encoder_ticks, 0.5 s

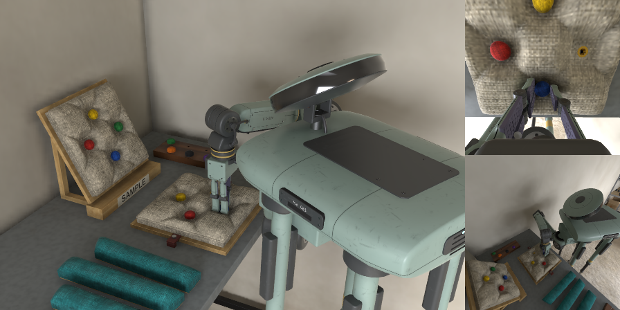R joints 61 114 -41 139 -37 99 -117, 401 82 54, 0 0 -100, 50 -87 0, 28. Torso joints 482. Base. Camera -578 744 816, 72 -51 -46, -58 -82 0
2747,3340,1585,3635,1624,3172,719,28,482,0,0,2048

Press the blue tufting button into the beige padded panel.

2747,3340,1585,3634,1624,3172,719,43,483,0,0,2048
